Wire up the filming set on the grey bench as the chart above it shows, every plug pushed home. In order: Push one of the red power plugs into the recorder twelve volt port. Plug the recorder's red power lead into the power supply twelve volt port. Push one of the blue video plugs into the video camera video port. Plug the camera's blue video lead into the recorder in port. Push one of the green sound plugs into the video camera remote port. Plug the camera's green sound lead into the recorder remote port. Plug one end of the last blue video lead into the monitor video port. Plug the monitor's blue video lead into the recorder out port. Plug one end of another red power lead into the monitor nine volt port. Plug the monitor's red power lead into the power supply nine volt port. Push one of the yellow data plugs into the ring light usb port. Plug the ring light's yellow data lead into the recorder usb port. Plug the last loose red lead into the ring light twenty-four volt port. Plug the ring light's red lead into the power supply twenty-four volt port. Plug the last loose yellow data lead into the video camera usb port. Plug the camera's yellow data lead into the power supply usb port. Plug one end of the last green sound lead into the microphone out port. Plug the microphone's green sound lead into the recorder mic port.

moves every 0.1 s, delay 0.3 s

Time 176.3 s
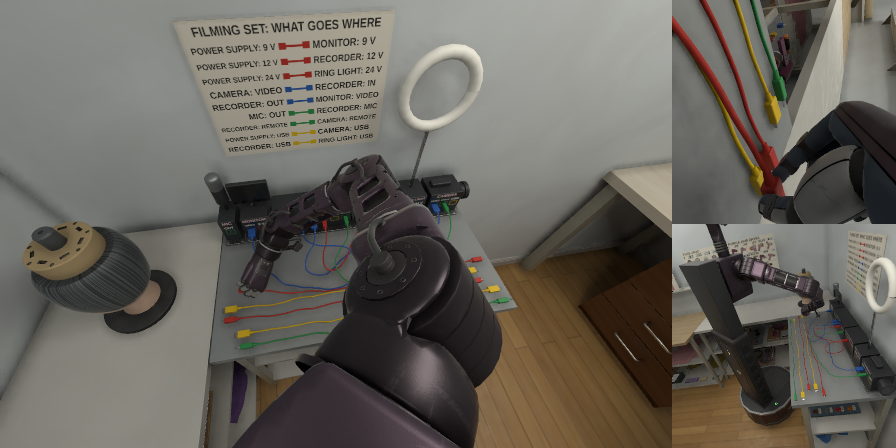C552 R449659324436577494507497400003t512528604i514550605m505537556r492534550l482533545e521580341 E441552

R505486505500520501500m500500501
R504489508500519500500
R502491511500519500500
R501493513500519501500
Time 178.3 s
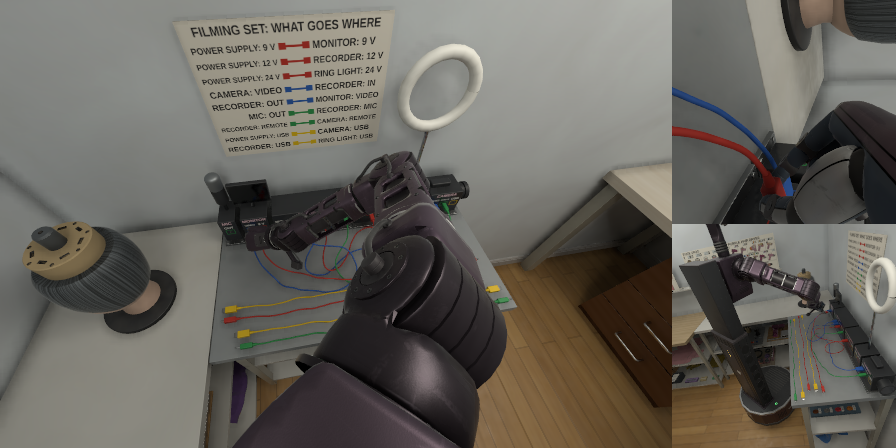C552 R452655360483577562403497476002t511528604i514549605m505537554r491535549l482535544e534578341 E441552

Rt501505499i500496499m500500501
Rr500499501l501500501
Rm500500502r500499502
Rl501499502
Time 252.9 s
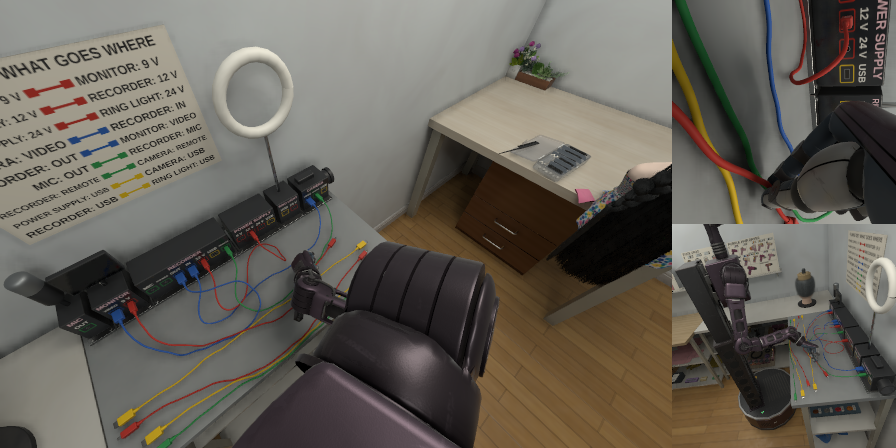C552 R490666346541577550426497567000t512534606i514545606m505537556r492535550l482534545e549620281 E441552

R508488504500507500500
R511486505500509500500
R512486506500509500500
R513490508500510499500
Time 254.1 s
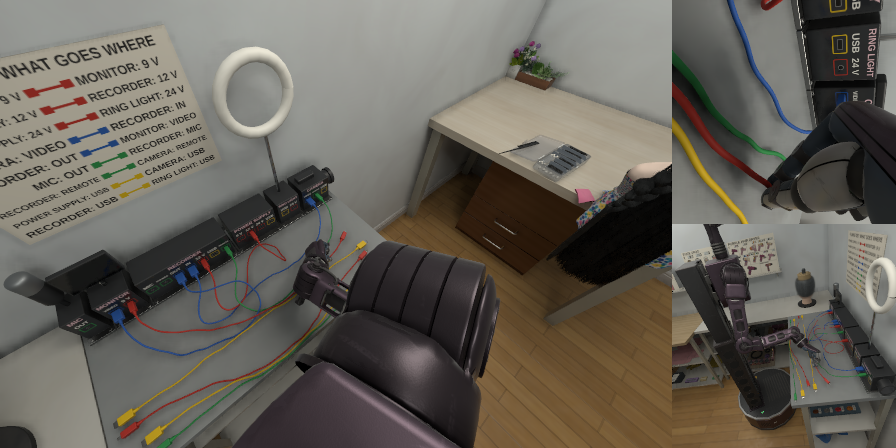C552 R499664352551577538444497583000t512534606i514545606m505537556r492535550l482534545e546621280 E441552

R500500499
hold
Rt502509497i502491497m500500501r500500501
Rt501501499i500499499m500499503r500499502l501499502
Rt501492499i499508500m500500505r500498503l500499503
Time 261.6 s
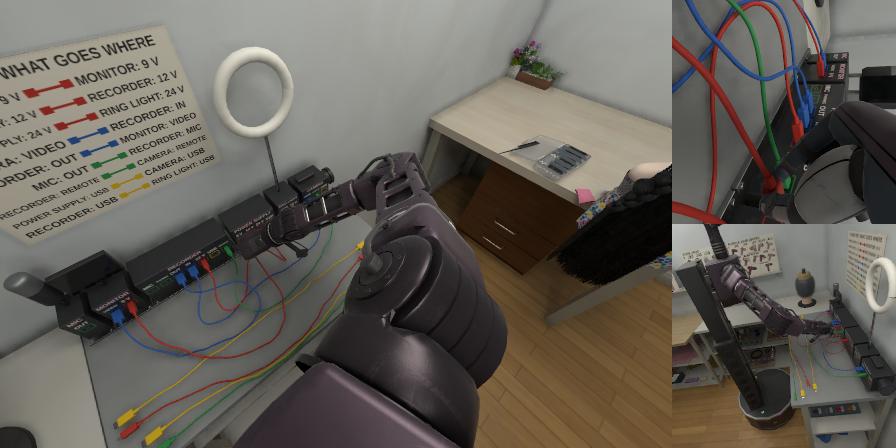C552 R445653351456576547424496435002t511529605i514549606m506538552r491536547l482535543e535578341 E441552

Rt502506498i501495498m500500501l500500501
R501500499t502507498m500499502r500499501
Rt501507498m500499503r500499502l501499502
hold
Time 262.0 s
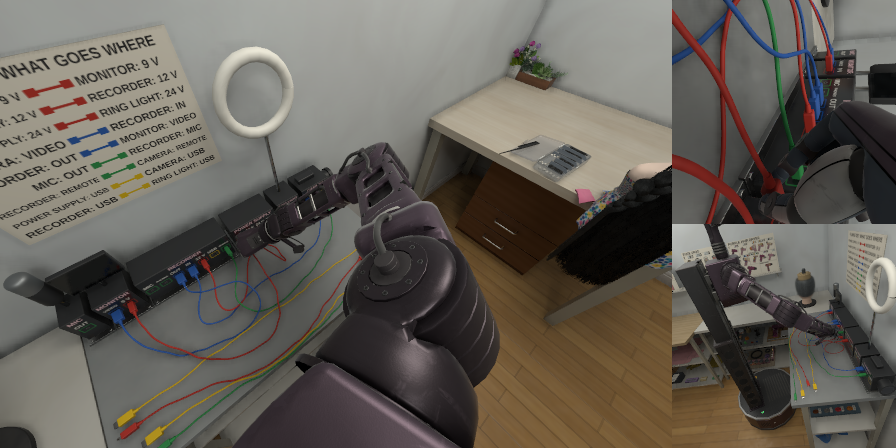C552 R443657355455577546426496433002t512529605i513549606m506538552r491536547l482535543e525576343 E441552

hold
R498499500499499500500
R497498503498498500500
R497498505
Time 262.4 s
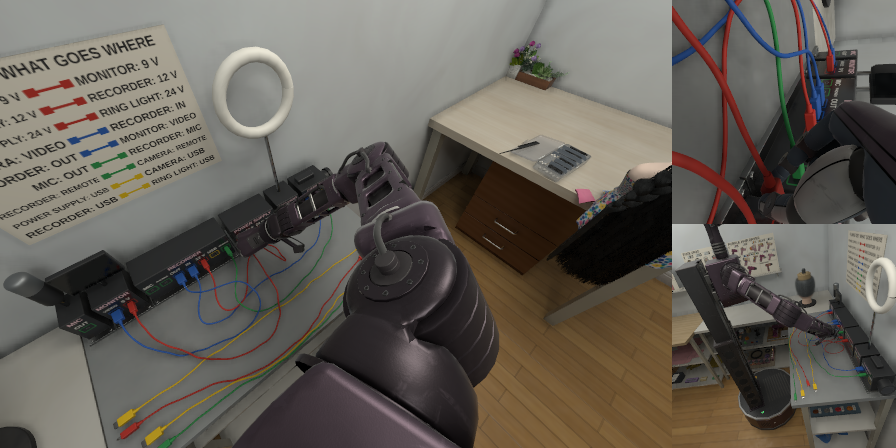C552 R443657355455577546426497433002t512529604i514550605m506537555r492535549l482534544e525576343 E441552

R497499504499499500500
R497499502
R497498502
hold
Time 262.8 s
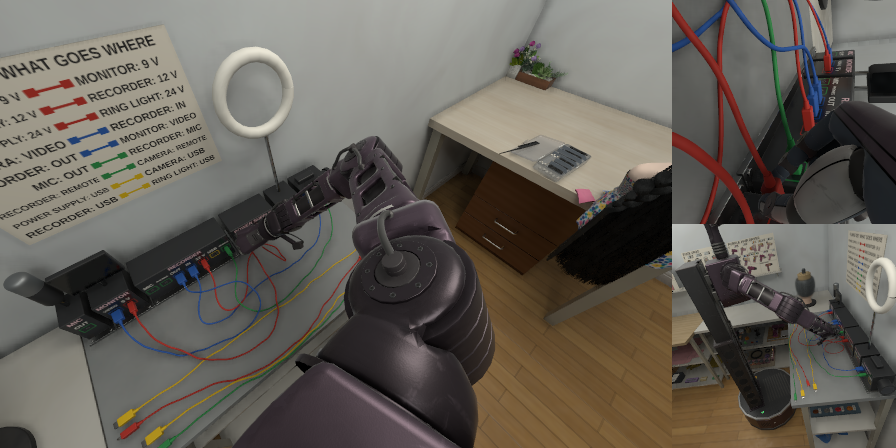C552 R442656356454578543427495432002t512529604i514550605m506537555r492535549l482534545e521573344 E441552

Rt500508498i500492498
R499500500t500509497i501491497
Rt500510497i501490497m500500499r500500499l500501499
Rt499509497i501491497
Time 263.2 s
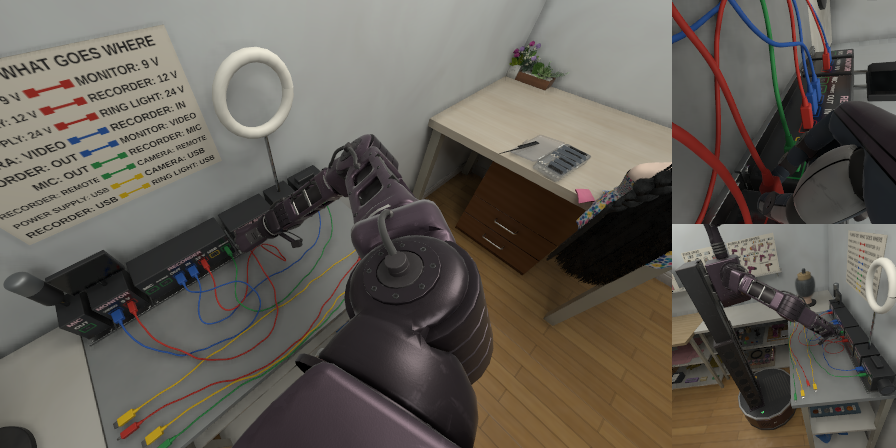C552 R441656357454578543427495431002t513529604i514550605m506537555r492535549l482534545e519573344 E441552

Rt500510497i501490497m500501498
R499500501t501516494i503484494m500501499
R498499502t502525489i505475489
R496499503t503529486i506472485r500501499
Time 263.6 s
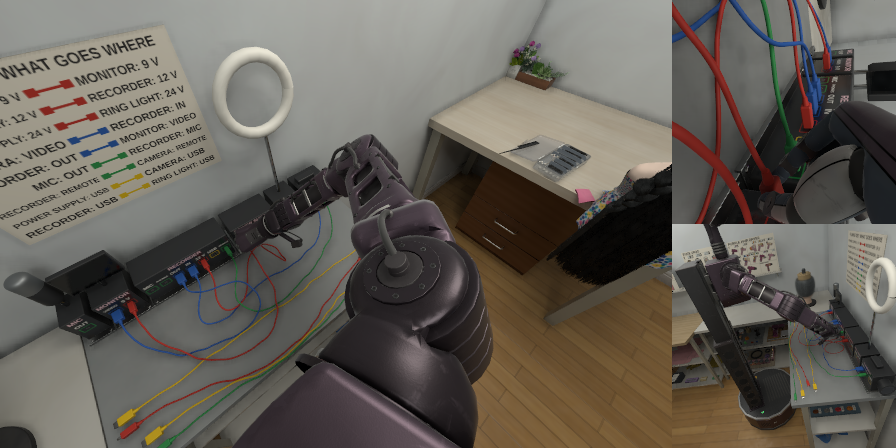C552 R441656357454578543427495431002t513529604i513550605m506537555r492535549l482535544e519573344 E441552

R495499504i505472485
R496499504m500500499l500500499
Rt502529486r500500499
hold
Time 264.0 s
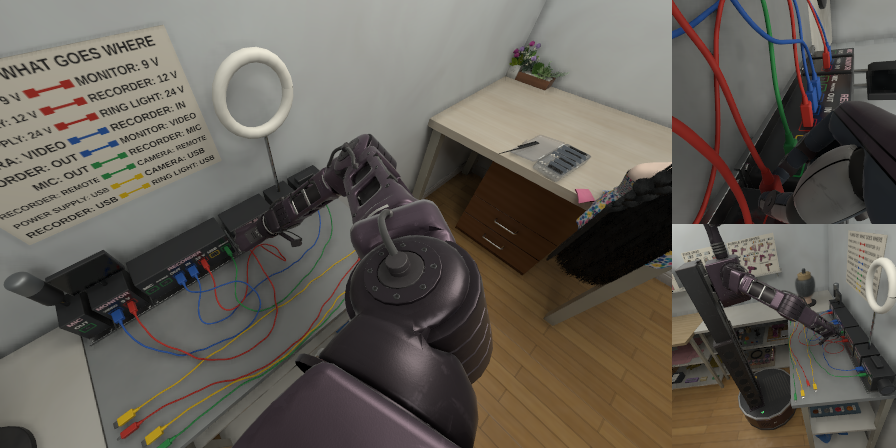C552 R440656358454578542427495431001t513530604i513549605m506538554r492536548l482535544e518573345 E441552

R497500503
hold
Rt502531483i507469482
R497500504t503538476i508463474
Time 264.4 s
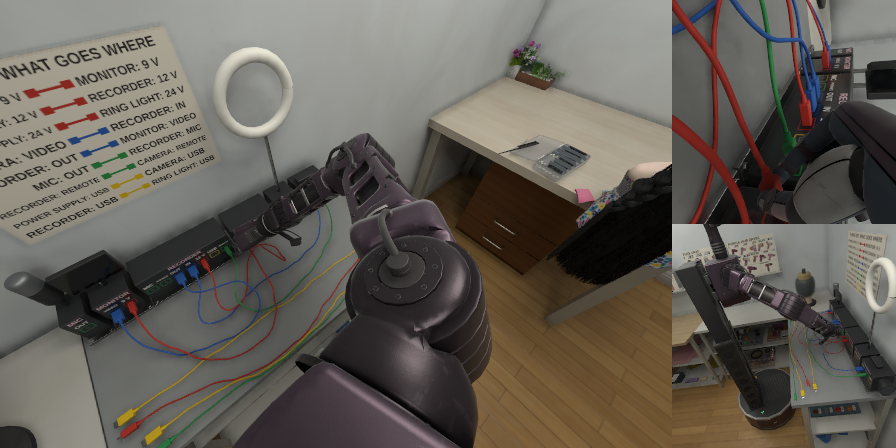C552 R440656358454578542428495431001t514530604i513549605m506538553r492536547l482535543e518572345 E441552

R497500505t504539475i509462473
R497500505500499500500
R496500505500498500500t503537476i508461472
R496500506
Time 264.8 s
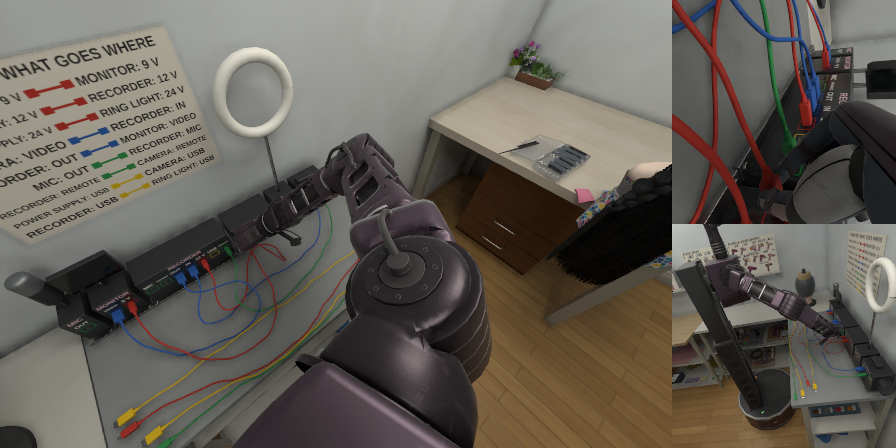C552 R440656358454578542428495431000t514531604i514549605m506538553r492536547l482535543e517572345 E441552

R495500506501499500500t503535478i509459471
Rt502533479i509457470
hold
Rt501530481i509455469
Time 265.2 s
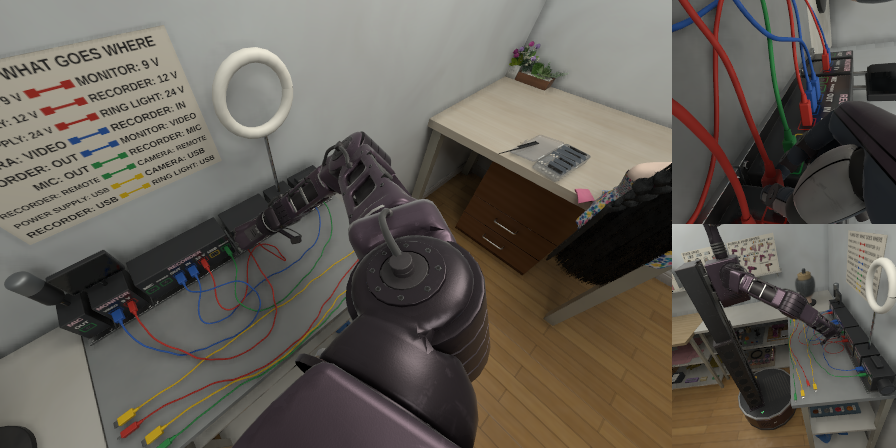C552 R440656359453578541429495430000t514535603i514553606m506538553r492536547l482535543e516572345 E441552

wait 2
R496501505t500530481i508457471
Rt500529483i508458473
R497501506t499528483
Rt499527484i508459474
R497501507
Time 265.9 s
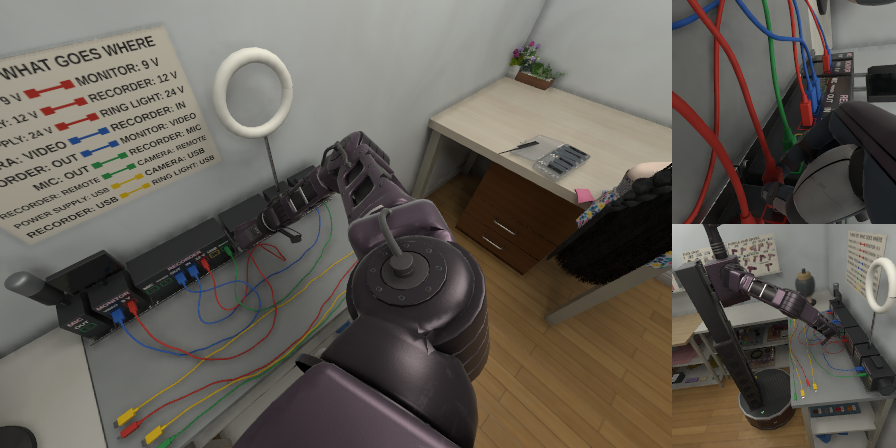C552 R439656359453578541430495429000t515536602i514554606m506538553r492536547l482535543e515571345 E441552

Rt498526485i507459474
R496501507
R496501506
hold
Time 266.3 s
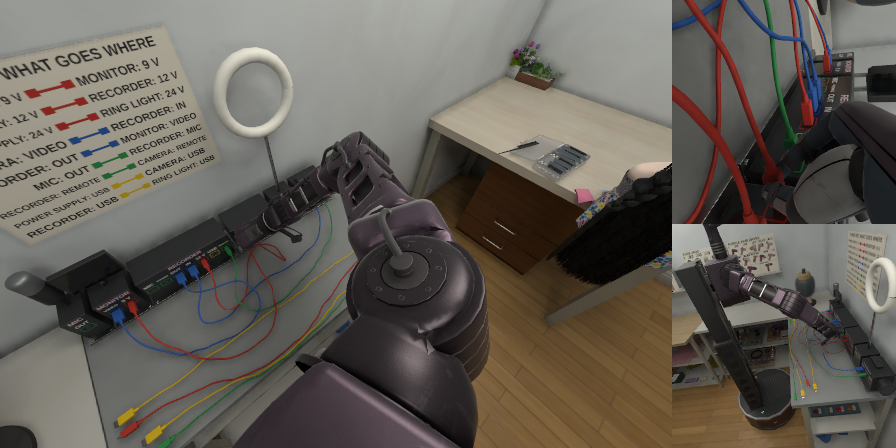C552 R440656360453578541430495429000t514535602i514554606m506538553r492536547l482535543e515572345 E441552

hold
R495500506
R495500507
Rt499526486
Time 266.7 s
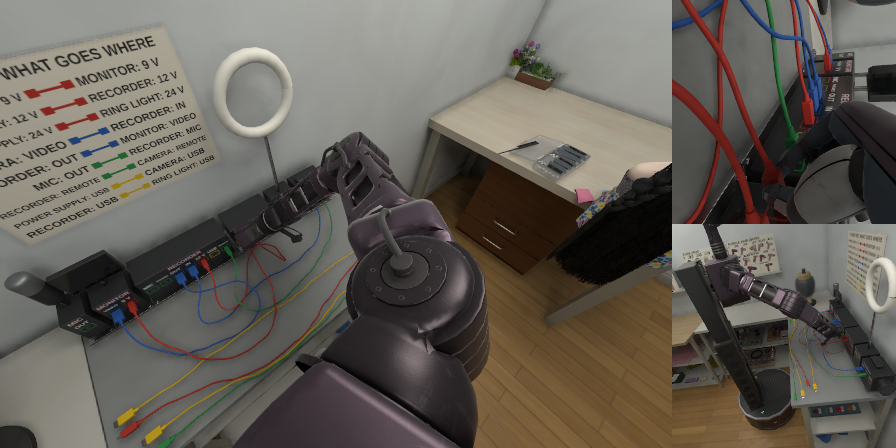C552 R440657360453578541430495429000t513535602i514554606m506538553r492536547l482535543e515572345 E441552

R494501507t504529482i506461476
R495501505
hold
R496501505
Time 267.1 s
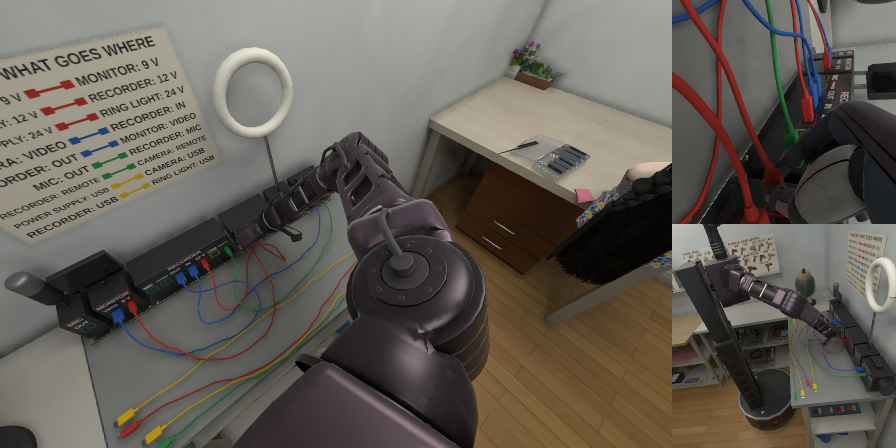C552 R440656361453578541430495429000t512535603i514553606m506538553r492536547l482535543e514572345 E441552

hold
hold
R496501505
hold
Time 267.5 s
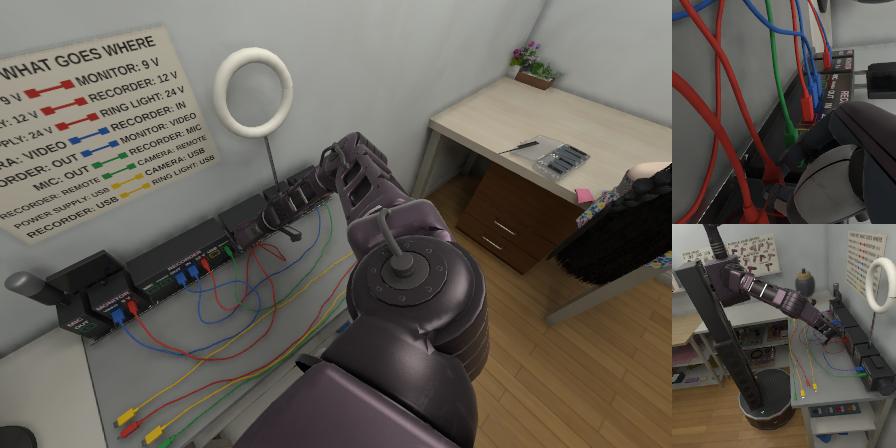C552 R439656361453578541430495429000t513536602i514554606m506538553r492536547l482535543e514572345 E441552

R495501506
hold
R495501506
R494501507
hold
R494502507
R494502506
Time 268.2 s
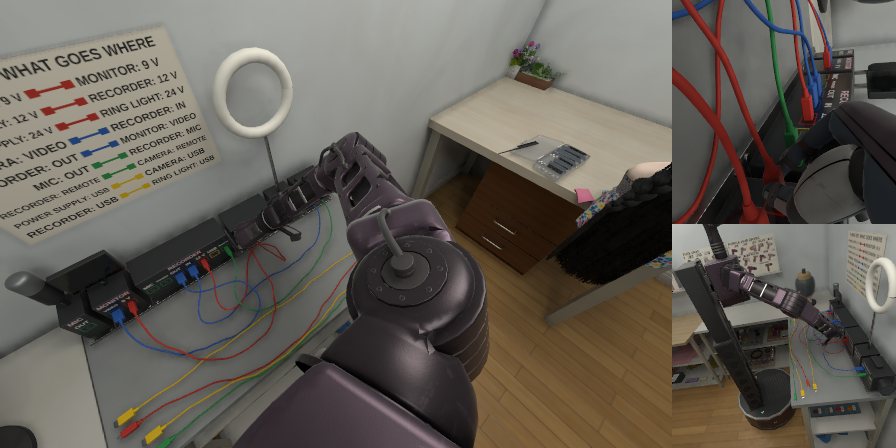C552 R439656361453578541430495429000t514536602i514554606m506538553r492536547l482535543e513572345 E441552

hold
hold
R495501503
R497501501
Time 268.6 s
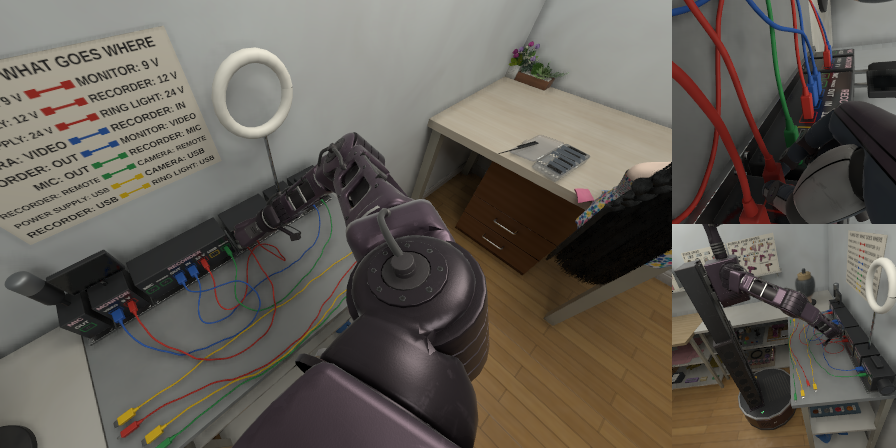C552 R439656362453578541430495429000t515537602i514555606m506538553r492536547l482535543e513572345 E441552

R498501498
R499500497t502522489i504467485
R498500496t501508497i501488497
R497500496t501499500i500501500
R496500496t501498499i500504500
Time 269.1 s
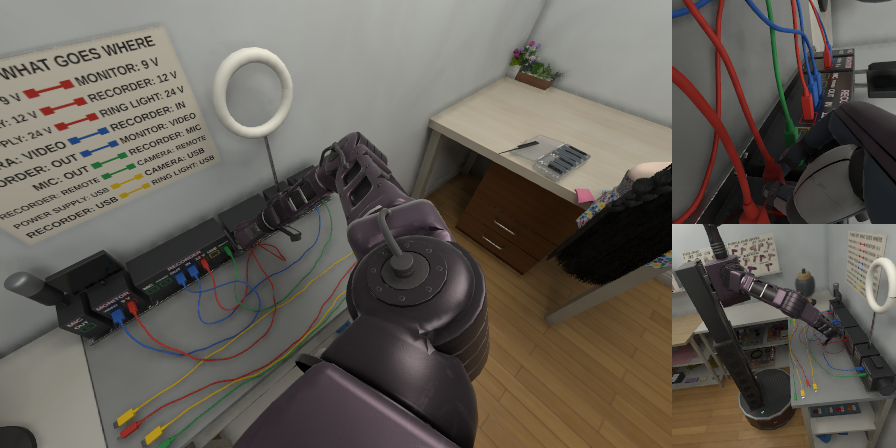C552 R439656361453578541430495429000t514537602i514555606m506538553r492536547l482535543e514572345 E441552

R496500496i501504500
R499495494
R503488492i500500499
R509479486t501504499i500499500
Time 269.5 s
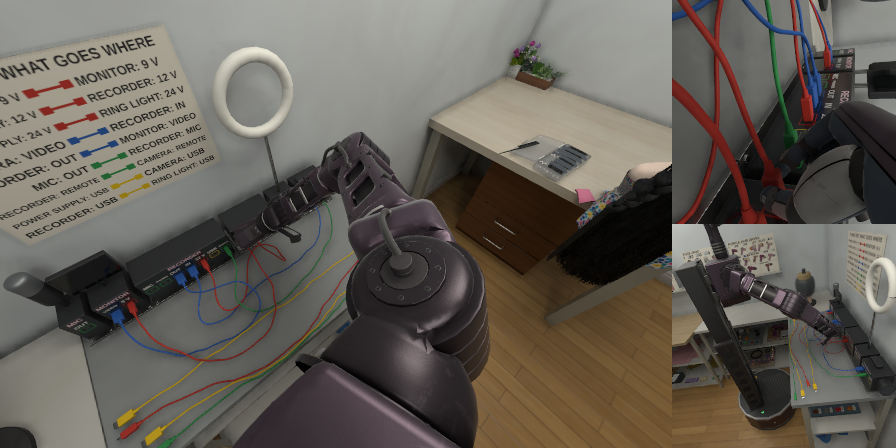C552 R439656360453578542429495429001t514533603i514555606m506538553r492536547l482535543e515572344 E441552

R515475478500499501500t501502499i500501500
R522481467500498501500t499495501i499500500m500499504r500499503l501498502
R525489459500496500500t499492502m500498506l500499504
R526494455500495500500t498492502i498499499m500499506r500498504
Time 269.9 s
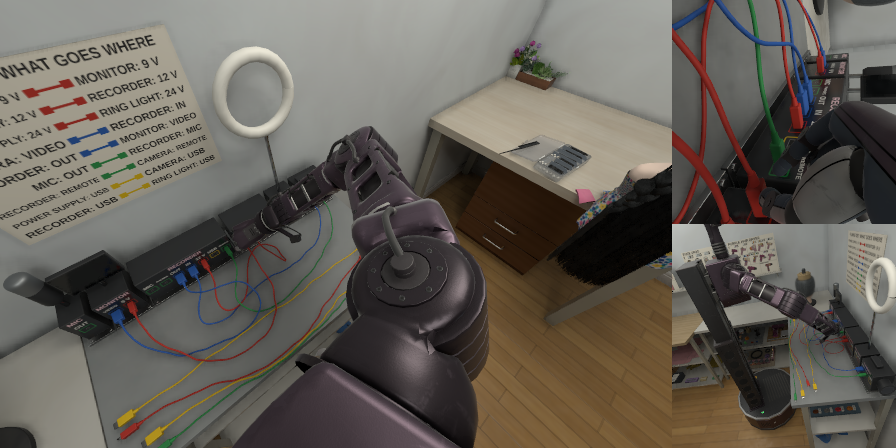C552 R441652356453578541429495429003t515532602i514557606m506538553r492536547l482535543e521569345 E441552

R525498454500494500500i499499499m500500505r500499504l500500502
R525500453500494500500t499497501m499501504r500499504l500500501
R526499452501494500500i500499500m499500502r500500504l500500501
R527499452501494501500m500500501r500500502l500500501
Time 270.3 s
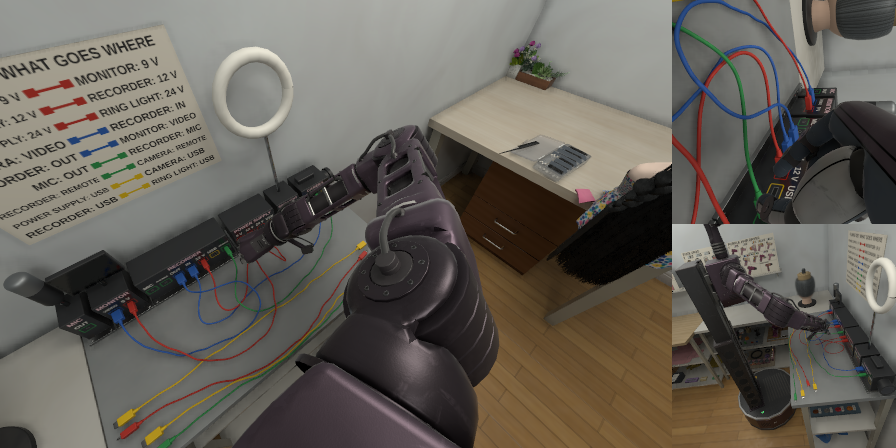C552 R451646341451578539433495426008t514526603i513557606m506536558r492535550l482533546e537569344 E441552

R527499452500494501500m500500501r500500501l500500501
R526499451500494500500l500500501
R526499452501495500500l501499502
R527500451500495500500
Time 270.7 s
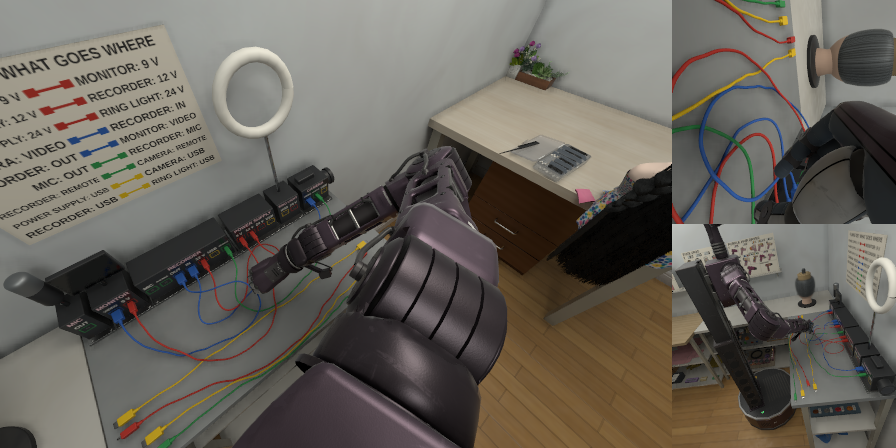C552 R460645324448577536439496421011t513523604i513557605m505536561r492534555l481533547e551575338 E441552

R527500451500494500500l501500502
R525505454500494500500
R523511457501495500500
R516523468500496500500
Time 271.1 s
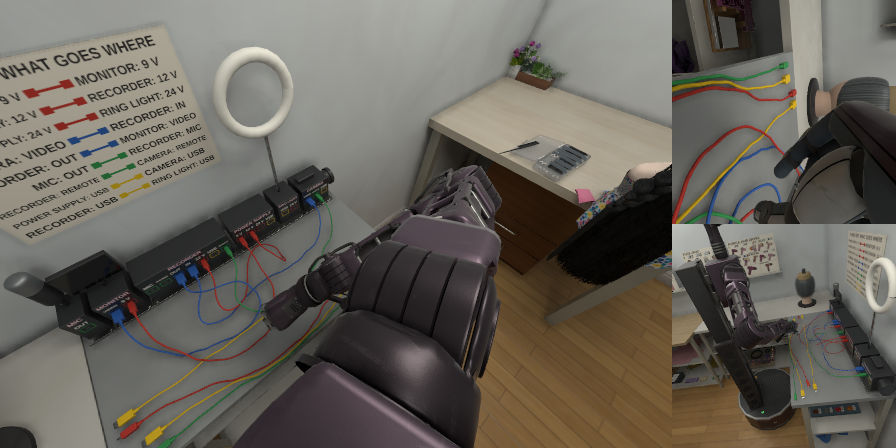C552 R474645302445577532446496416011t513523604i513556605m505536562r492534555l482532549e562578331 E441552

R509534481
R503539492500499499500
R500538498500499499500
R498530501
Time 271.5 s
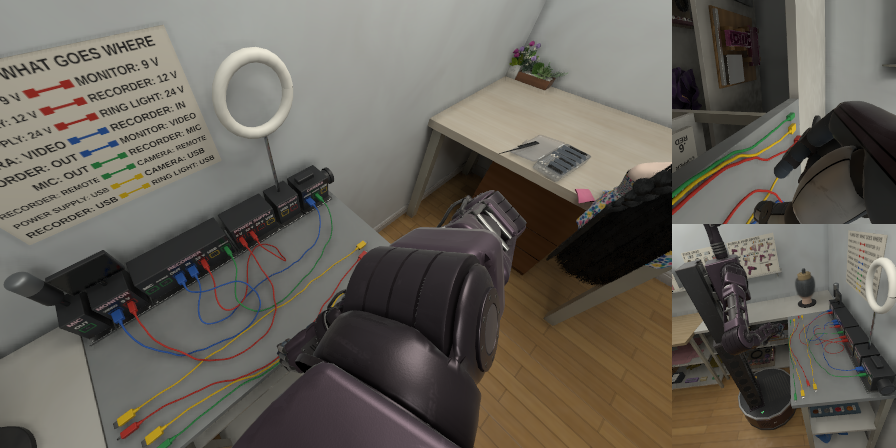C552 R483650285442576529452497412011t513523604i513556605m505536562r492534555l482533550e569585321 E441552

R497522502
R497512502
R498504501
hold
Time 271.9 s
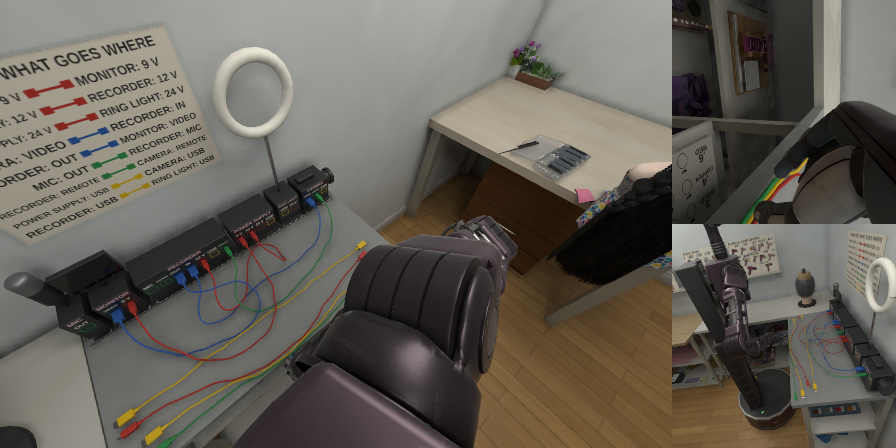C552 R484664283442576528453497412011t513523604i513556605m505536562r492534555l482533550e568593316 E441552

hold
R497500503
R494500506
R492500508
R491500509
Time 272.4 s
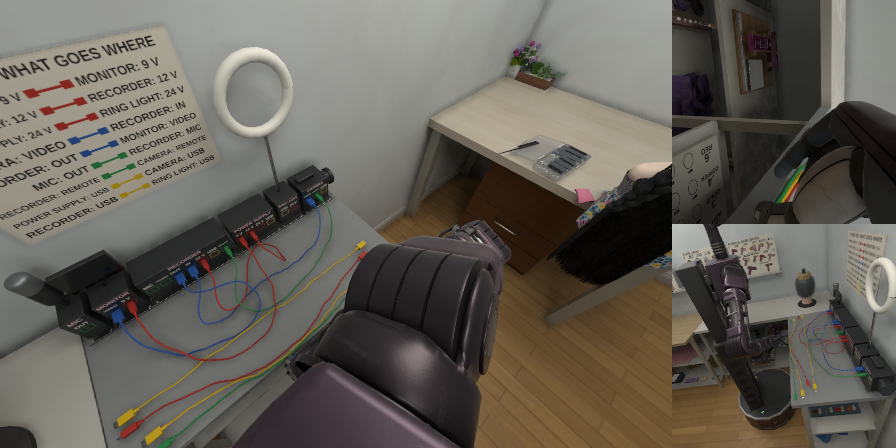C552 R484668284442577528453497412011t513523604i513556605m505536562r492534555l482533550e566594315 E441552

R490500511
R487502514
R483503517t495496501
R481504519t491493502
